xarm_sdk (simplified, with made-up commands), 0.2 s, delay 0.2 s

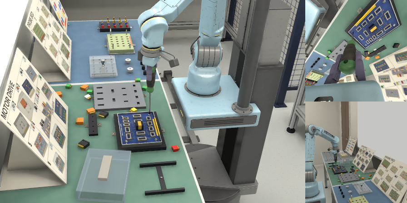R 357 289 196, 2 -2 -100, 52 86 -1, 31. Base. Camera 562 1447 852, -16 -83 -54, -99 16 4
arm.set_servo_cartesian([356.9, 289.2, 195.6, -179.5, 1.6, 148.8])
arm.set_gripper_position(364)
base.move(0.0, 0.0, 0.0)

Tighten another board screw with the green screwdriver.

arm.set_servo_cartesian([360.8, 286.3, 193.6, -179.5, 1.6, 130.0])
arm.set_gripper_position(5)
base.move(0.0, 0.1, 0.0)
